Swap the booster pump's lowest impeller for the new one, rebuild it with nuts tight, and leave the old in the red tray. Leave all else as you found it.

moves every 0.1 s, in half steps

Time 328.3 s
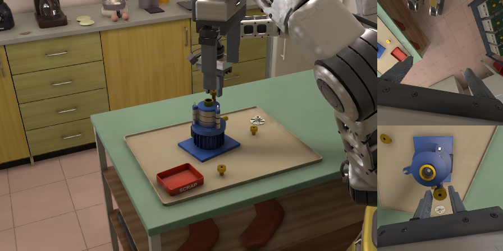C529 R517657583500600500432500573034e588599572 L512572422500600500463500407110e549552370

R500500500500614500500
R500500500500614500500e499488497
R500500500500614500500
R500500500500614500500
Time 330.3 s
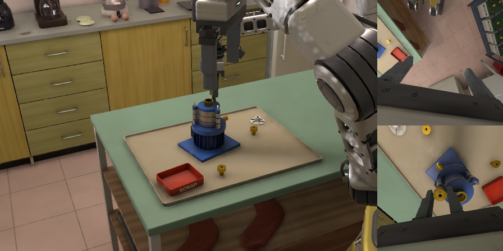C529 R517657583500600500515500401026e587592570 L512572422500600500463500407110e549552370

R500500500500420500500
R500500500500398500500
R500500500500394500500e499504502
R500500500500392500491
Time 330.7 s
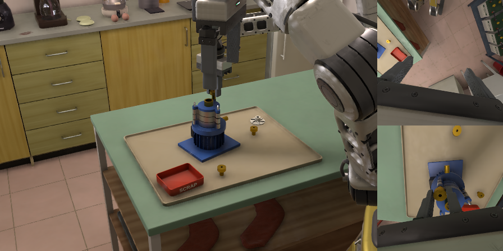C529 R517657583500600500578500437026e587593570 L512572422500600500463500407110e549552370

R500500500500392500500
R500500500500392500500
R500500500500394500500
R500500500500394500500
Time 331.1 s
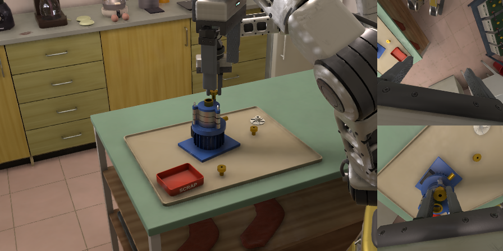C529 R517657583500600500599500510026e588595571 L512572422500600500463500407110e549552370

R501500498500392500500
R501500498500392500500e504500500
R501500498500394500500
R503500499500394500500
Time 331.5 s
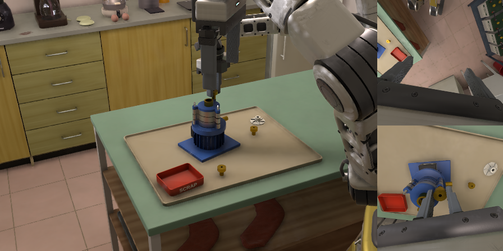C529 R517657583500600500570500571026e588596571 L512572422500600500463500407110e549552370

R503500499500392500500
R502500501500392500500
R502500501500394500500
R502500501500394500500
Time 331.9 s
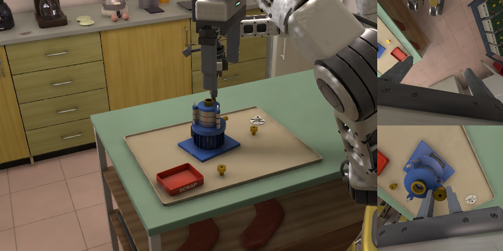C529 R517657583500600500489500599026e588598571 L512572422500600500463500407110e549552370

R502500501500394500500e502502501
R502500501500392500500
R502500501500392500500
R502500501500394500500
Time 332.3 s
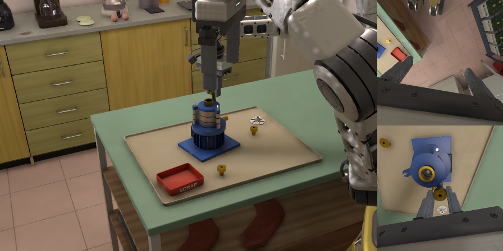C529 R517657583500600500422500562026e588599572 L512572422500600500463500407110e549552370

R502500501500394500500
R502500501500394500500e502502501
R502500501500392500500
R502500501500392500500
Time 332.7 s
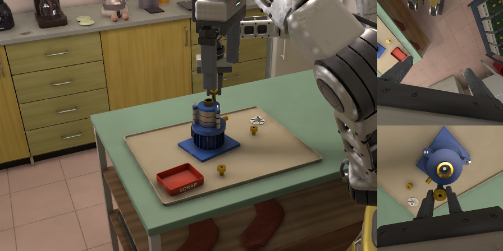C529 R517657583500600500401500488026e588600572 L512572422500600500463500407110e549552370

R502500501500394500500
R502500501500394500500
R502500501500394500500e500498500
R500500500500392500500
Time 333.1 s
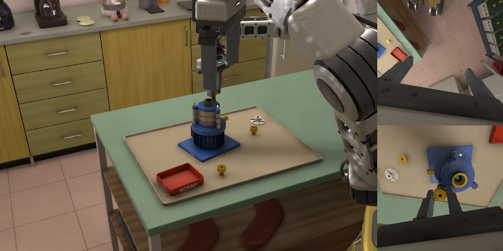C529 R517657583500600500438500422026e589601572 L512572422500600500463500407110e549552370

R500500500500400500500
R500500500500436500500
hold
hold
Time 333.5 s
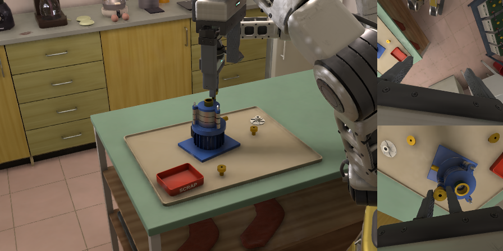C529 R517657583500600500471500404026e589601572 L512572422500600500463500407110e549552370

hold
R500500500500546500510
R500500500500592500508
R500500500500612500500
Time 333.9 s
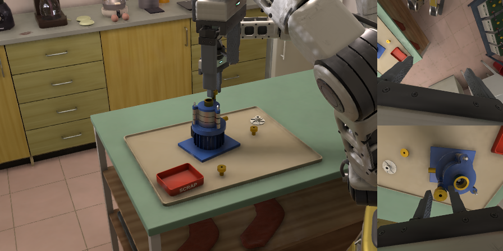C529 R517657583500600500434500425034e589601572 L512572422500600500463500407110e549552370

R500500500500614500500e496490498
R500500500500614500500
R500498500500614500500
R500500500500614500500
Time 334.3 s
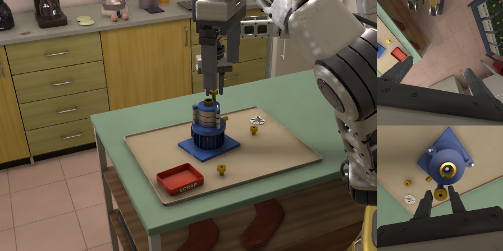C529 R517657583500600500401500488034e588600572 L512572422500600500463500407110e549552370

R500500500500612500500
R500500500500612500500
R500500500500614500500e499490497
R500500500500614500500
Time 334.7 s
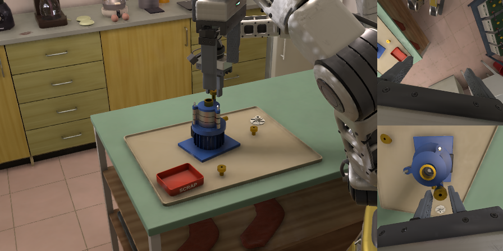C529 R517657583500600500432500573034e588599572 L512572422500600500463500407110e549552370

R500500500500614500500
R500500500500614500500
R500500500500614500500
R500500500502612501500e498492499
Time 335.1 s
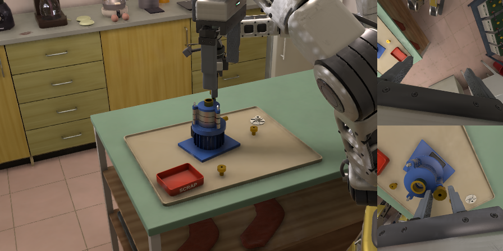C529 R517657583500600500509500600034e588598572 L512572422500600500463500407110e549552370

R500500500500612500500
R500500500500614500500
R500500500500614500500
R500500500500614500500e497488496
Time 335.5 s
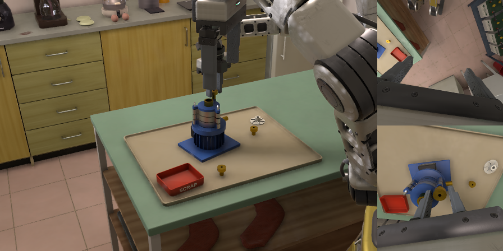C529 R517657583500600500580500561034e588597571 L512572422500600500463500407110e549552370

R500500500500614500500
R500498500500614500500
R500500500500612500500
R500500500500612500500
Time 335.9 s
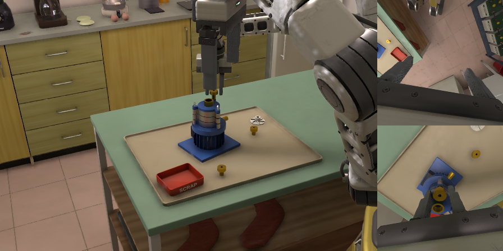C529 R517657583500600500600500492034e588595571 L512572422500600500463500407110e549552370

R500500500500614500500
R500500500500614500500e496486495
R500500500500614500500
R498500499500614500500
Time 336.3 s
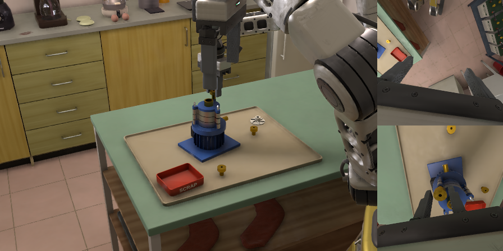C529 R517657583500600500552500415034e588592570 L512572422500600500463500407110e549552370

R500502500498606499500
R500500500498572499500
R500498500500528500487
R500498500500468500500
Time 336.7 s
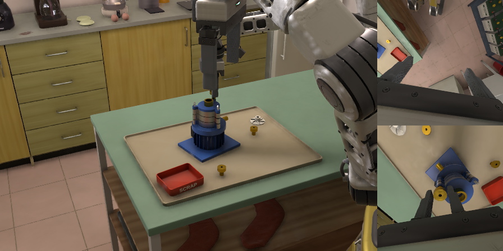C529 R517657583500600500515500401025e587592569 L512572422500600500463500407110e549552370

R500500500500418500500
R500500500500394500492
R500500500500390500500
R500500500500390500500e502504501
